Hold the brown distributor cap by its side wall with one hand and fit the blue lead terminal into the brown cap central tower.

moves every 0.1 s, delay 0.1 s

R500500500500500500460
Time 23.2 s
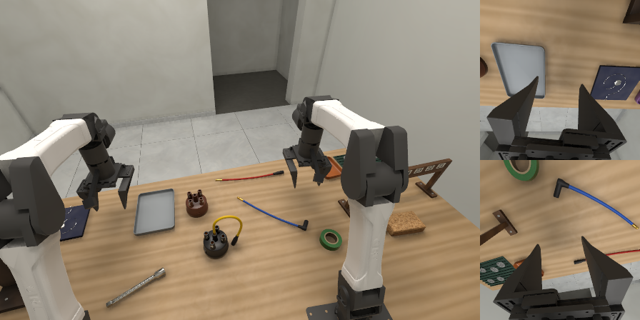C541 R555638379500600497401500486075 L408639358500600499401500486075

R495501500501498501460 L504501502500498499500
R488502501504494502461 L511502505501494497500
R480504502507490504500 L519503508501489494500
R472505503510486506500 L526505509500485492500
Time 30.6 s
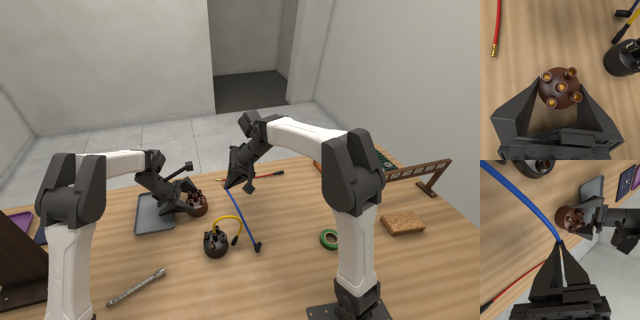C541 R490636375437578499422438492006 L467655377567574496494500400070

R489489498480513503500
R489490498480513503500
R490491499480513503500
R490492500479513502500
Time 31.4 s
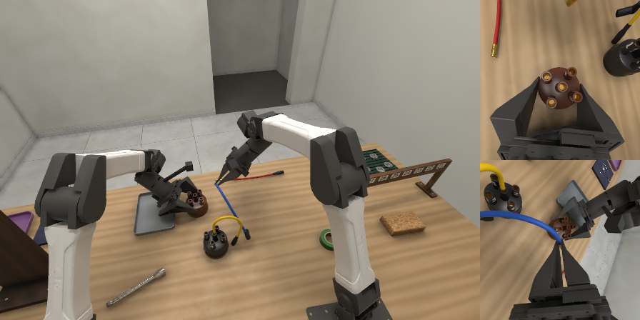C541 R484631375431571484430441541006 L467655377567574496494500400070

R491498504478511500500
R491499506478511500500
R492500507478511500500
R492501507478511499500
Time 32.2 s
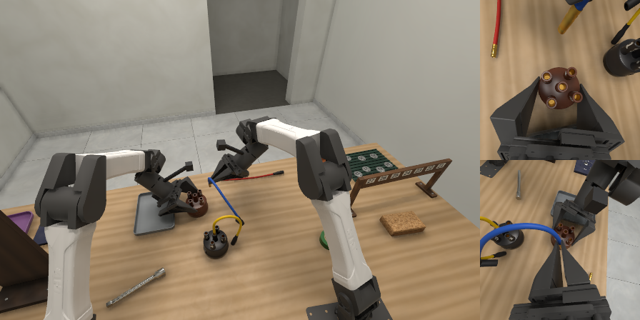C541 R478632378427561470445473579006 L467655377567574496494500400070

R495505508480509498500
R495505508482508498500
R496504507485507499500
R496503506488506499500
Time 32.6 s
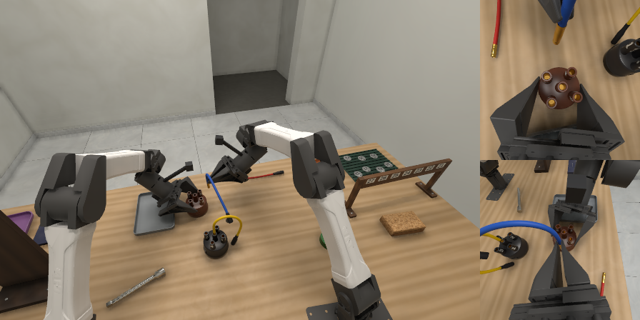C541 R477634381425555464453493588006 L467655377567574496494500400070

R497502504491504499500
R499501503494503500500
hold
hold
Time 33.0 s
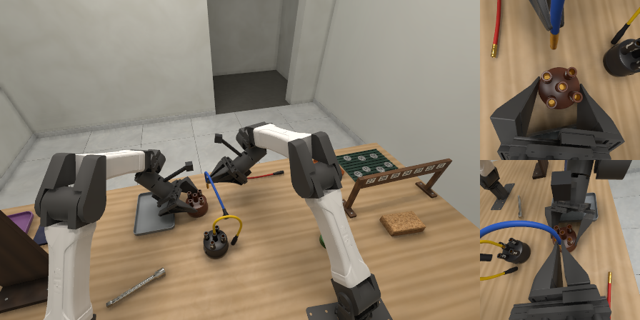C541 R476634382424553463457502590006 L467655377567574496494500400070

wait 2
R494500497499500501500
R487499493499499502500
R483499491
R481498490500499502500
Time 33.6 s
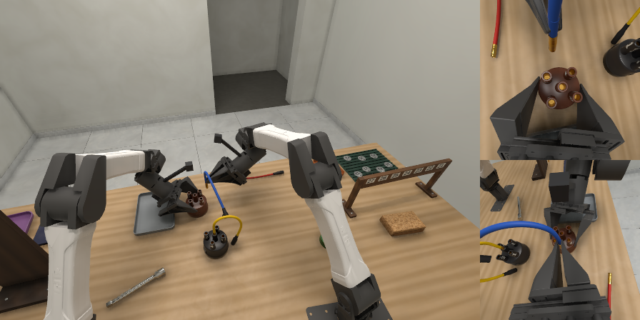C541 R474634382423552463457502590006 L467655377567574496494500400070

R481496490500500503500
R483495492
R486495493500500503500
R488497495
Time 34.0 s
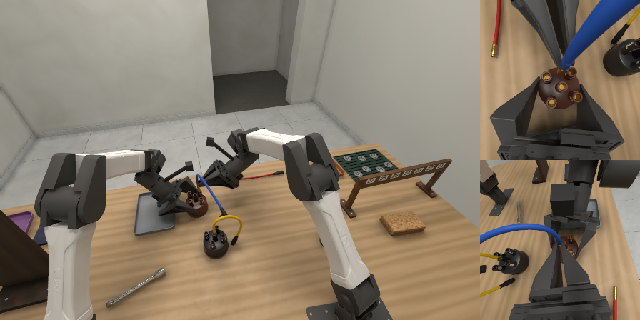C541 R468635379423551462457501590006 L467655377567574496494500400070

R492501496
R496503497499500501500
R498502498
hold
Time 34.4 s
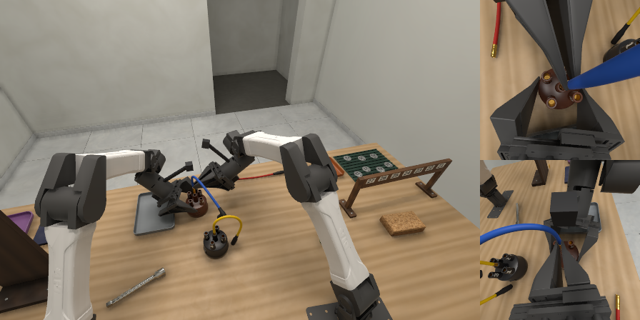C541 R465636378422550462457500590006 L467655377567574496494500400070

hold
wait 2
R501501500500500500500
R503503502501501500500
R503505502
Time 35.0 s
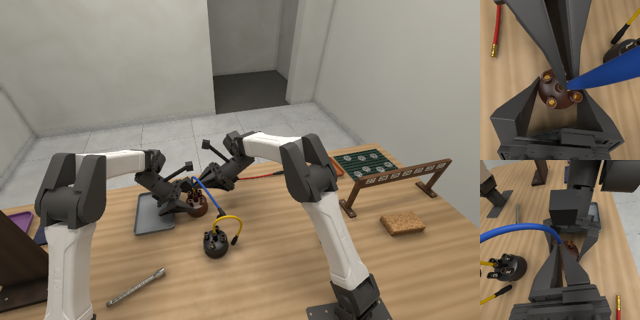C541 R466636378422550463457500590006 L467655377567574496494500400070

R503506502
R502506502
R502508501500500499500
R503513501500501497500
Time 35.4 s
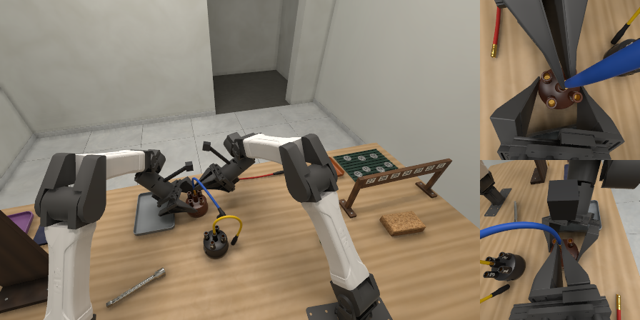C541 R466638378422551463457499590006 L467655377567574496494500400070

R504518502499501495500
R505526501499501493500
R506533501499502490500
R508539501498502488500
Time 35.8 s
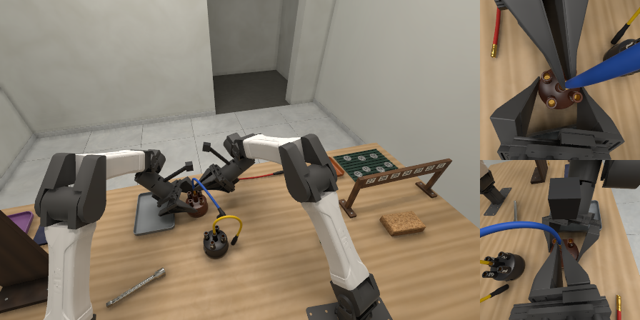C541 R466639378422551464457499590006 L467655377567574496494500400070

R510541502498502486500
R510541501
hold
hold
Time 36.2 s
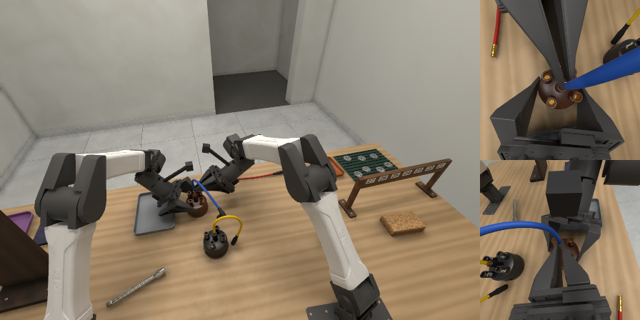C541 R466640378423552464457499590006 L467655377567574496494500400070

R511545501497502486500
R512550500497503484500
R514556499497503482500
R517564499497503479500
R522576497496503473500
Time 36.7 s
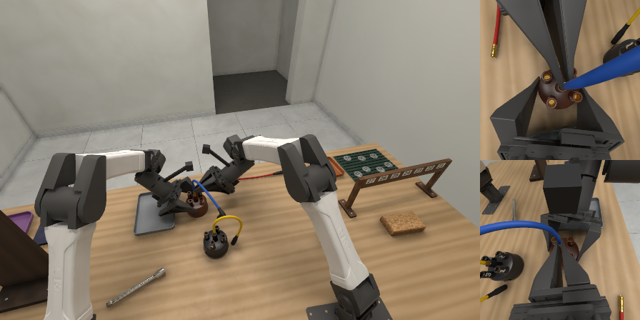C541 R466642378423552464457499590006 L467655377567574496494500400070

R528593494496503467500
R536609492496502461500
R543625489496502454500
R551639486495502448500
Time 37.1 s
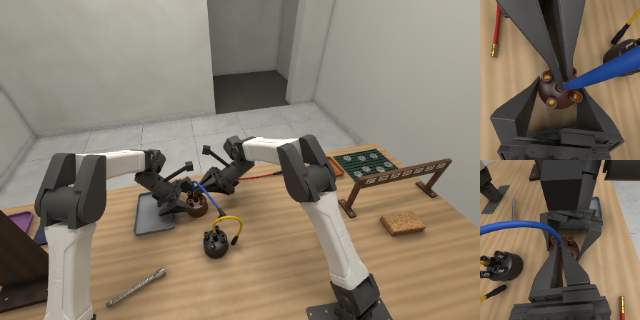C541 R466643378423553464457500591006 L467655377567574496494500400070

R560654482495501442500
R570667478495500436500
R576672475494500433500
R569662479495500438500
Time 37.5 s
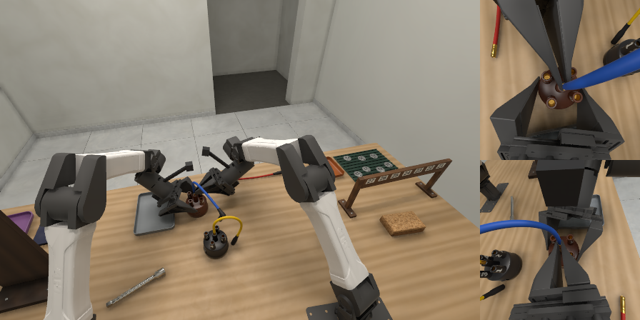C541 R466646378425555464458501591006 L467655377567575496494500400070

R559645483496501445500
R551631487496502451500
R542619490495502457500
R535604493496503463500
R528588495496503469500
R521572497496503475500
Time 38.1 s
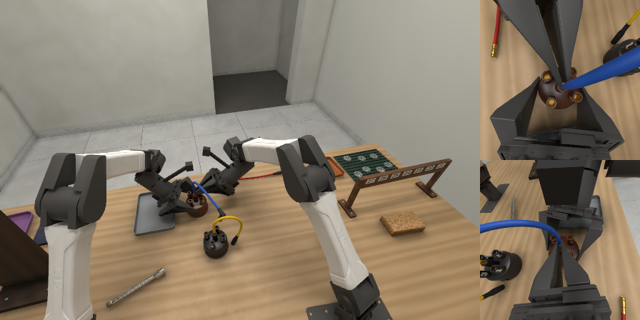C541 R466644378423553464457500590006 L467655377567574496494500400070

R515555499497502481500
R510538500497502488500
R506520501497501494500
R502502501498501501500
R499487502499500505500
R499485502499500506500
hold
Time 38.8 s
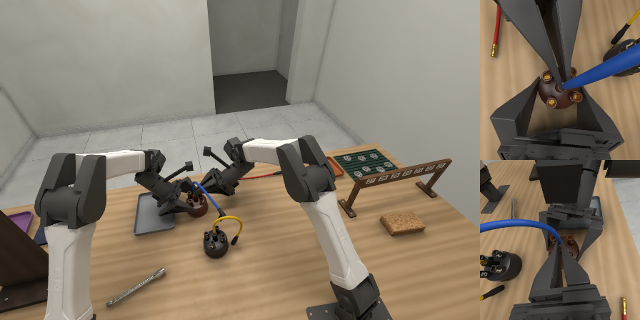C541 R466642378421550463457499590006 L467655377567574496494500400070

R500494502499500502500
R501502502499500500500
R501503502499501499500
hold
hold
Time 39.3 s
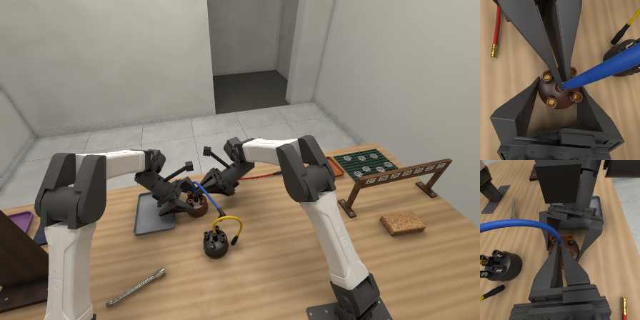C541 R466643378422550463457500590006 L467655377567574496494500400070

R501503502499501499518 L500500500500500500510
R502502502
R511500507500500500500
R520497511 L499498500
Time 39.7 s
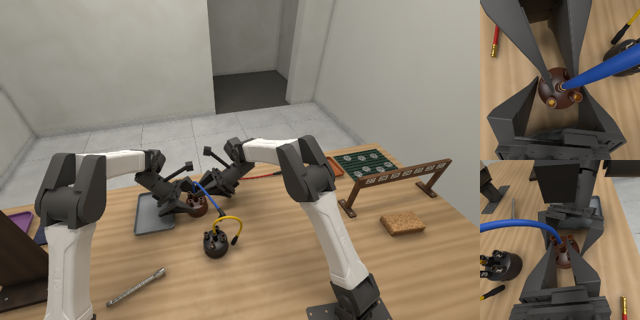C541 R466643378422550463457500590024 L467655377567574496494500400075

R531490516 L490491501
R537484518 L480483502501499499500
R537482517 L470473504501499500500
R533484515 L466467504
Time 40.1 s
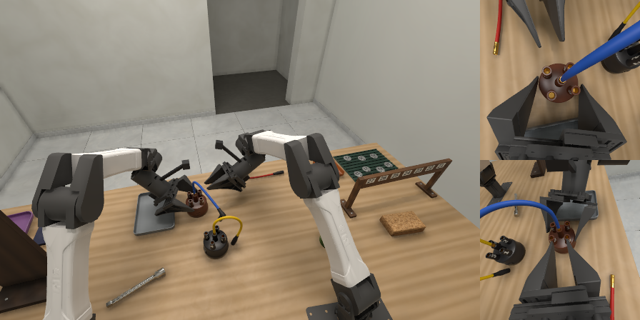C541 R477639383422551463457500590024 L463652377567574496495499400075

R527487512 L469464504
R520490510 L474467502
R513494506 L480473501
L485480500500500500500
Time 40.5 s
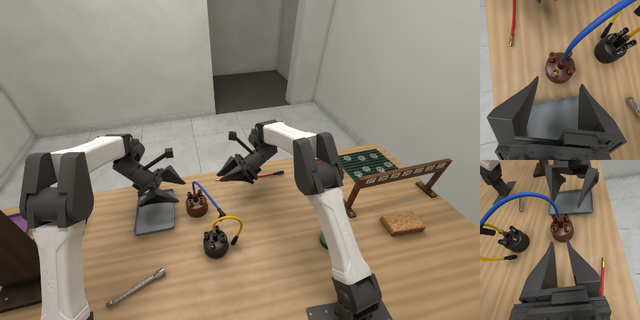C541 R485635387422550463457500590024 L453642378567574496495499400075

R502500502 L490488500
hold
hold
hold
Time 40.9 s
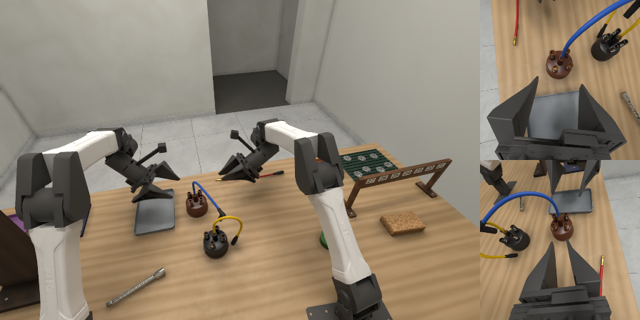C541 R486634388422550463457500590024 L450639378567574496495499400075

hold
hold
hold
hold
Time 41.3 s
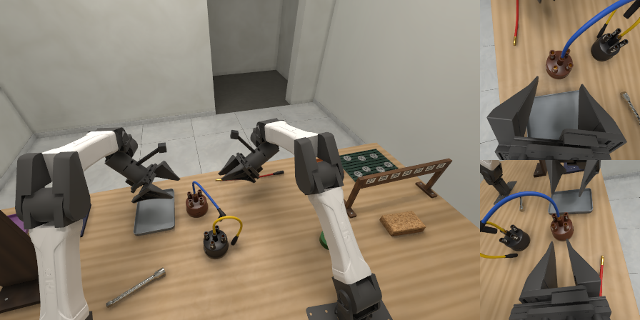C541 R486634388422550463457500590024 L450639378567574496495499400075

hold
hold
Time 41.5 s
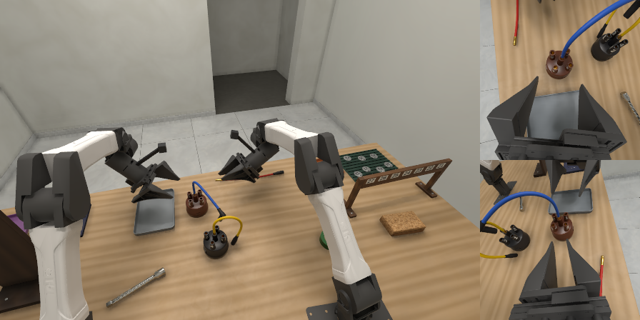C541 R486634388422550463457500590024 L450639378567574496495499400075

hold
hold
hold
hold
hold
hold
hold
hold
hold
hold
hold
hold
hold
L499499500
done
